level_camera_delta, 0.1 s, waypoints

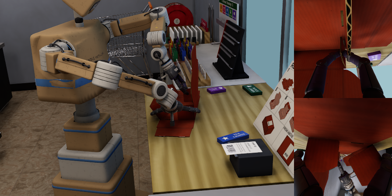R 82 642 1550, 17 60 78, -98 6 17, 126, tips 0 -101 126, 0 104 128. L 152 614 1749, 53 84 -12, 22 0 98, 0, tips 0 5 145, 0 -8 146. Base. Camera 669, -2 34 94, 100 7 0

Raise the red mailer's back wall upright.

R500500500500501500499t500501501i500498501 L500504500500500501500t500488495i500521490 B500500500
